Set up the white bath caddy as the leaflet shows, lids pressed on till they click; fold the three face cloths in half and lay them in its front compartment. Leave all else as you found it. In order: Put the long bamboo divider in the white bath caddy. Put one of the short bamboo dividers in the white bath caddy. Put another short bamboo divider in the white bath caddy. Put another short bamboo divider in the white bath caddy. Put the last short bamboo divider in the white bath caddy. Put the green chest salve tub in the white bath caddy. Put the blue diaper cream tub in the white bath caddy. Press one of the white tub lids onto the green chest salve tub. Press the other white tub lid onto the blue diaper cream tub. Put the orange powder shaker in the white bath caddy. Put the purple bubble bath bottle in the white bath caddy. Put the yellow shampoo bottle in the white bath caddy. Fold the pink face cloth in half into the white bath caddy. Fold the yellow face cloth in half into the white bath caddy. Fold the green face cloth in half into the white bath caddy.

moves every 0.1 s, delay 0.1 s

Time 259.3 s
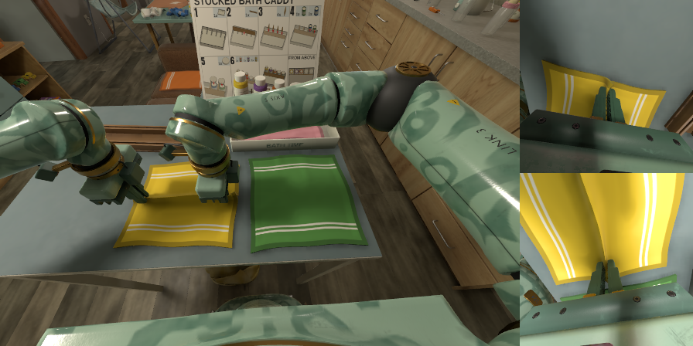C555 R479600300500600500498500600007e549540309 L429600299500600500498500600004e370551257 E496555

R500487499 L500487499
R500485499 L500486500
R500484500 L500485500
R501484500 L500484500
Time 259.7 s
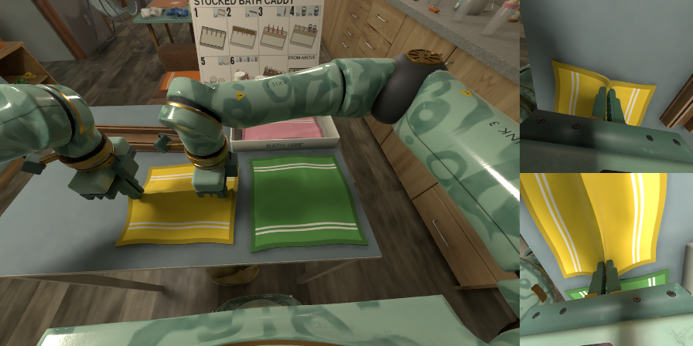C555 R479593301500600500498500600004e549536309 L429594299500600500498500600004e370547257 E496555

R500485500 L500485500
R500491499 L500491499
L500497499
hold
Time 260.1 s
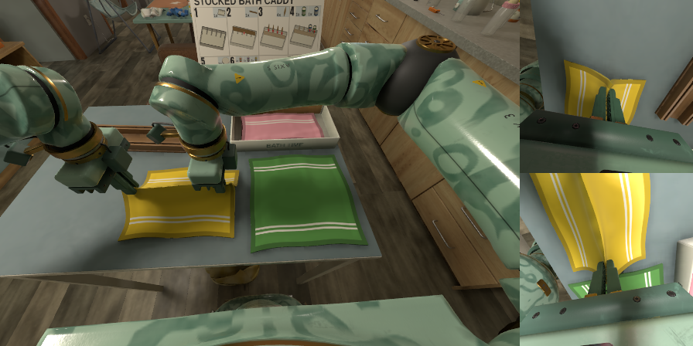C555 R479589301500600500498500600004e549533309 L429590299500600500498500600004e370545258 E496555

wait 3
R501500500
hold
hold
R500500499
hold
L500499500
R501495500501500500500 L500495500
R501490500 L500491499501499500500
